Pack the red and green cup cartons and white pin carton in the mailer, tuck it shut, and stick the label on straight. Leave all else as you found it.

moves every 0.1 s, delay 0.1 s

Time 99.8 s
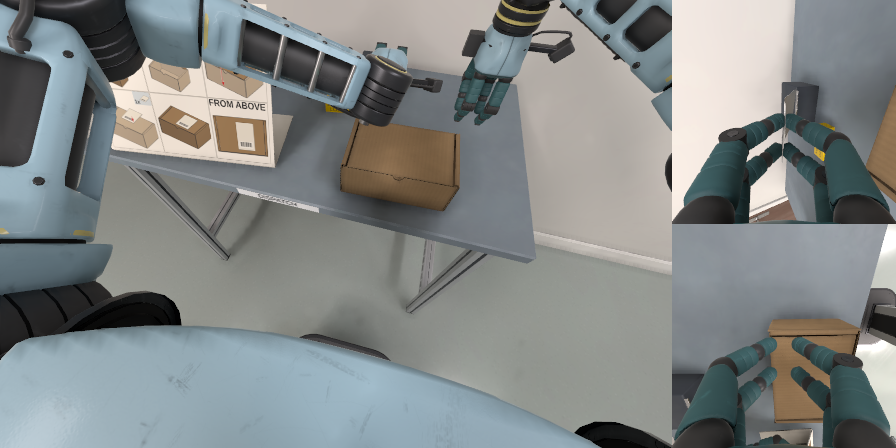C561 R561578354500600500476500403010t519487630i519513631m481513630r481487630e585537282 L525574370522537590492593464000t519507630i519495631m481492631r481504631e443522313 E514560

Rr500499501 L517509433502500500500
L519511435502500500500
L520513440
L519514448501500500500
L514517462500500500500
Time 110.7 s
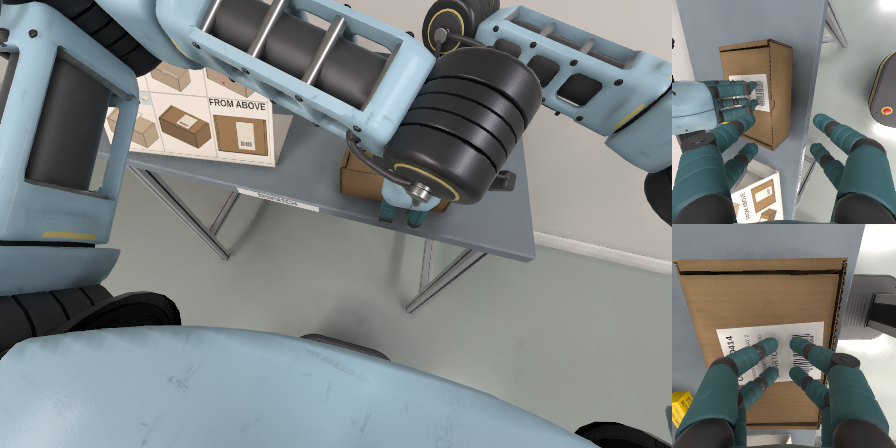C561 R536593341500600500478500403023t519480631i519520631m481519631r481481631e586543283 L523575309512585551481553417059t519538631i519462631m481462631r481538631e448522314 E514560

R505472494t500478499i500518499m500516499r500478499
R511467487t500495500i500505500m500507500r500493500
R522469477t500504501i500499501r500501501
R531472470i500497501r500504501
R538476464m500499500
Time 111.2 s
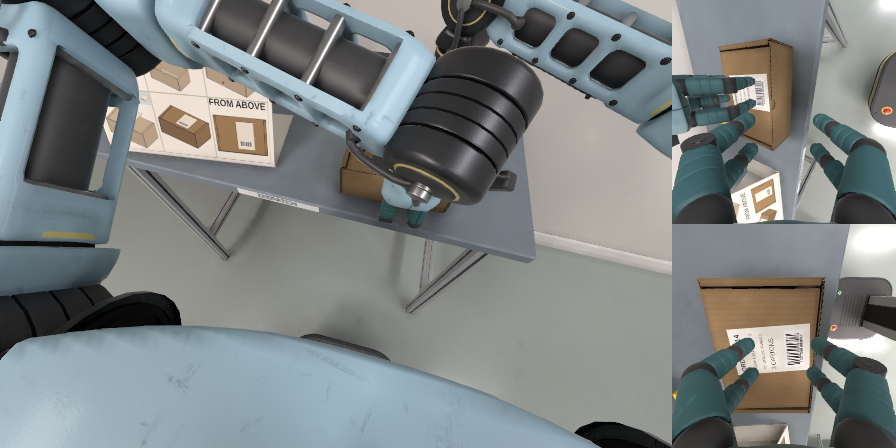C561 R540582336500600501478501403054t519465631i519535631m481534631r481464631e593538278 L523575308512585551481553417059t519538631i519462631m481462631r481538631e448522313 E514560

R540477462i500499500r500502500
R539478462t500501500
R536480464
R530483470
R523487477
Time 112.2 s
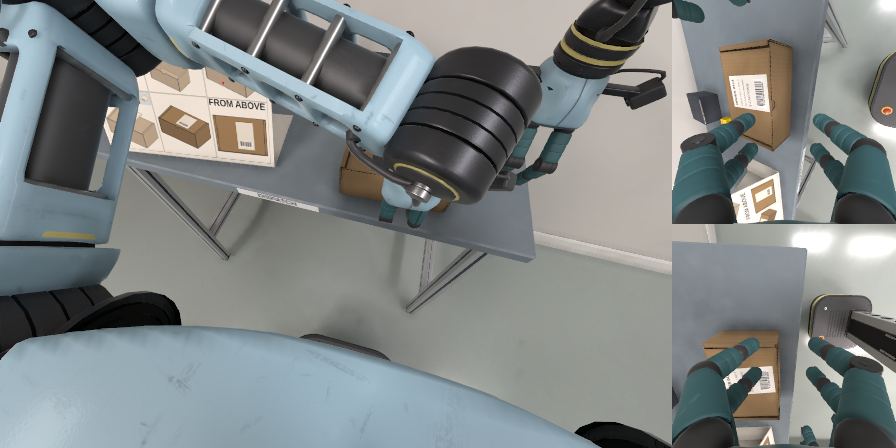C561 R561571317500600500478500403050t519467631i519533631m481533631r481467631e610536262 L523575309512585551481553417059t519538631i519462631m481462631r481538631e448522313 E514560

R490504509t500495500i500505500m500505500r500495500
R480510519500499500500 L499499499
R468516532500498500500
R460520540500497500500
R456523544501496500500
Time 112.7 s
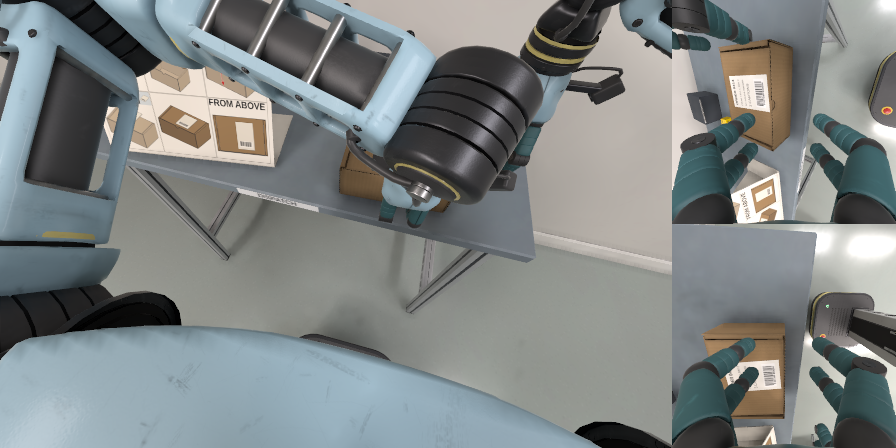C561 R551576328500600499480499402059t519462631i519538631m481538631r481462631e602537271 L523575309512585551481553417059t519538631i519462631m481462631r481538631e448522313 E514560

R455524545501496500500
R459525541
R465526535502497500500
R476528523
R486528512502499500500
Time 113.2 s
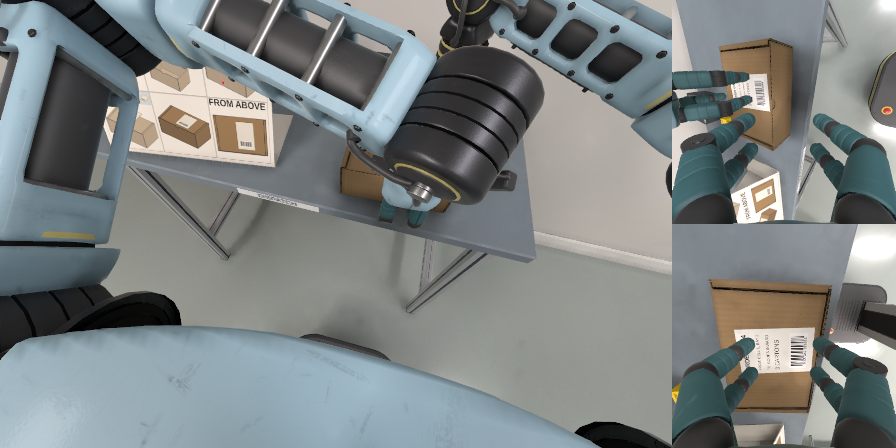C561 R538586342500600499484499401060t519462631i519538631m481538631r481462631e585540283 L523575308512585551481553417059t519538631i519462631m481462631r481538631e448522313 E514560

R494525504
R498521501
R500513500
hold
R500504499500501500500
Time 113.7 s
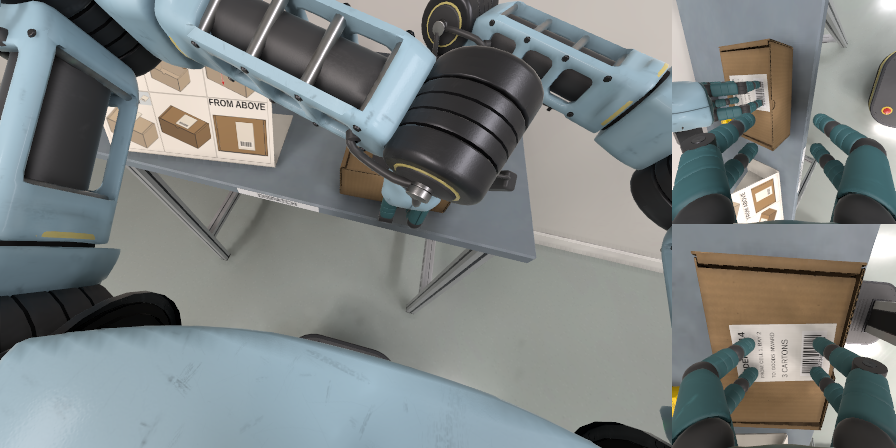C560 R536593344500600501484501401060t519462631i519538631m481538631r481462631e584544284 L523575309512585552481553417059t519538631i519462631m481462631r481538631e448522314 E514560

R500504499499502500500
R500504500499503500500
R500504499499504500500
R500504499499504501500
R501503499498504501500
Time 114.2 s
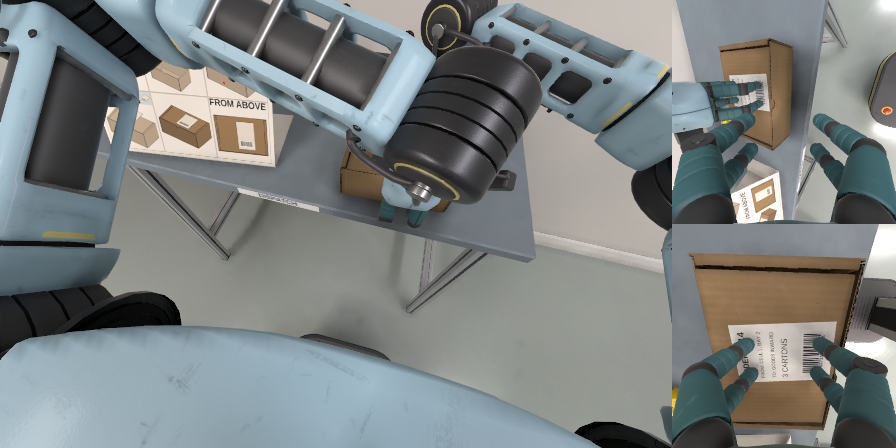C560 R536593344500600502480502402060t518461631i519538631m481538631r481463631e585544284 L523575309512585551481553417059t519538631i519462631m481462631r481538631e448522314 E514560

R501503499498504500500
R501503499498503500500
hold
hold
R502505499499500500500t501501500
R502506499499499500500t501502500
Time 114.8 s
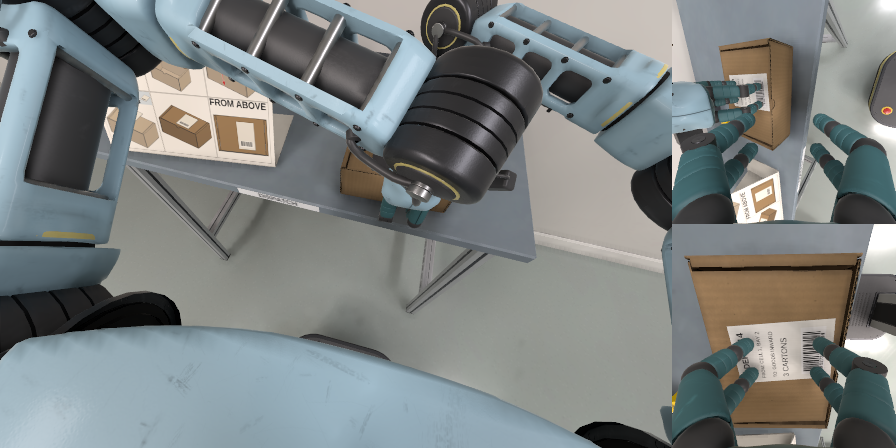C561 R536593344500600501477501403061t518461631i519538631m481538631r481463631e584544284 L523575309512585551481553417059t519538631i519462631m481462631r481538631e448522314 E514560

R502507499r500498501
R502508499
hold
hold
R502508499497500500500
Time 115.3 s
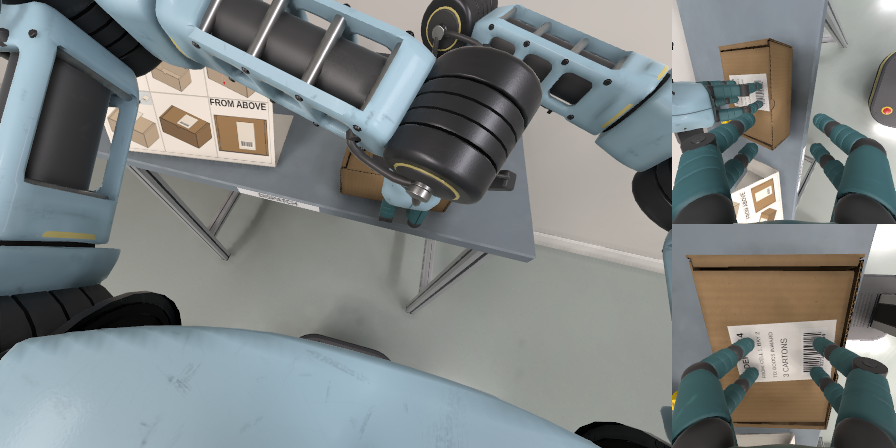C560 R536593344500600503479503402060t519462631i519538631m481538631r481463631e585544285 L523575309512585552481553417059t519538631i519462631m481462631r481538631e448522314 E514560

Rr500497501
Rt500502501
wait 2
R501497499
R502485498
R506474494r500497500
R511465486t500499500r500500499
R520466474r500501499
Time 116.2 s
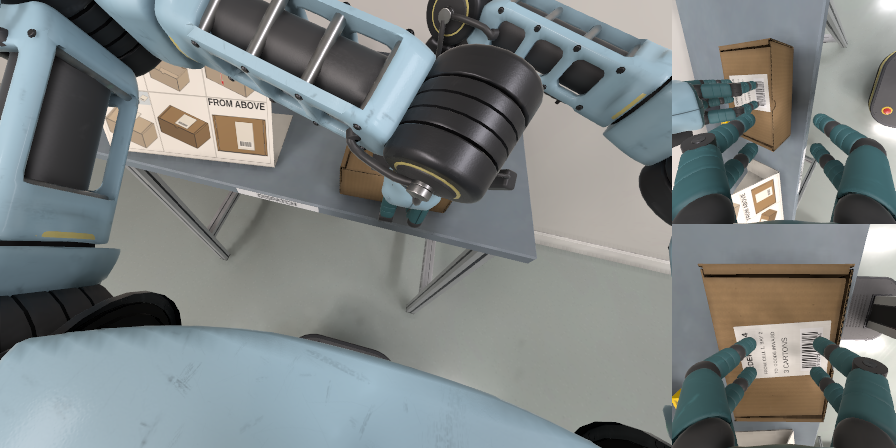C561 R538585341500600500478501402059t519463632i519538631m481538631r481460631e586541283 L523575308512585551481553417059t519538631i519462631m481462631r481538631e448522313 E514560

R529471465500501500500r500502500e535487478
R536475460r500501500e541488471
R539477457499502500500e542492467
R539478456e539496466
R536479458e534498467
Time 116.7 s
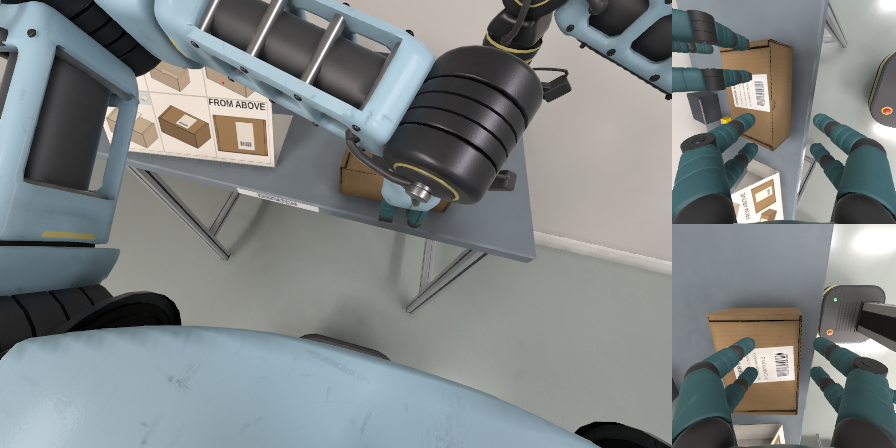C561 R551576327500600501477501403060t519462632i519538631m481538631r481462631e602537271 L523575309512585551481553417059t519538631i519462631m481462631r481538631e448522313 E514560

R530482465498501500500e526496471
R522487473e518497478
R513492484
R506496492
hold
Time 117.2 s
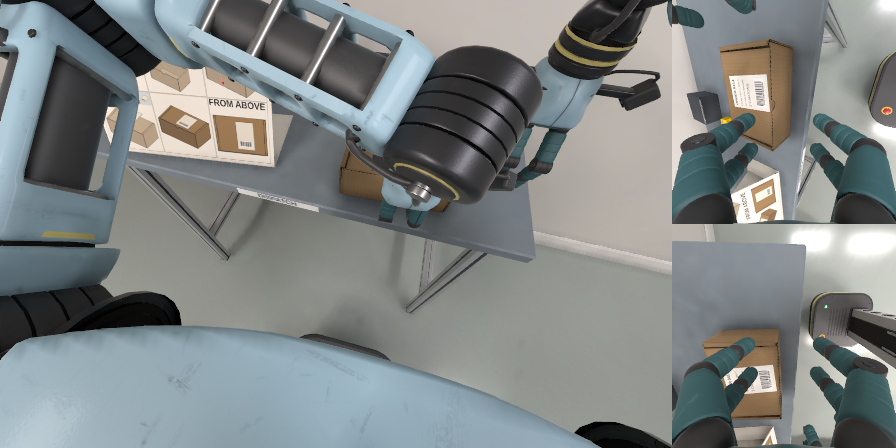C561 R561571317500600500476500403060t519462632i519538631m481538631r481462631e610536262 L523575309512585551481553417059t519538631i519462631m481462631r481538631e448522313 E514560

hold
hold
hold
hold
hold
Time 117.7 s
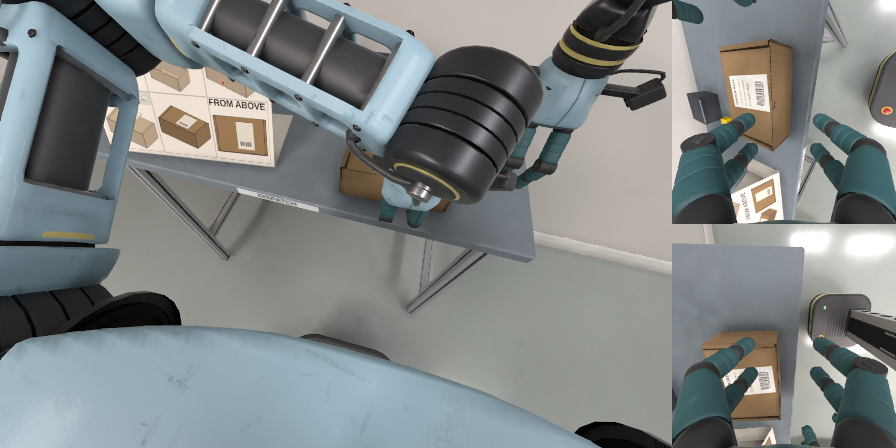C561 R561571317500600500476500403060t519462632i519538631m481538631r481462631e610536262 L523575309512585551481553417059t519538631i519462631m481462631r481538631e448522313 E514560

hold
hold
hold
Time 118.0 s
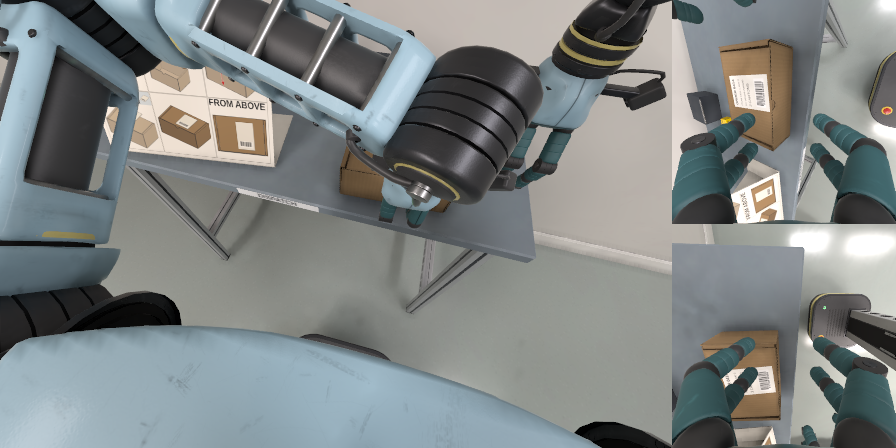C561 R561571317500600500476500403060t519462632i519538631m481538631r481462631e610536262 L523575309512585551481553417059t519538631i519462631m481462631r481538631e448522313 E514560

hold
hold
hold
R499499499
done
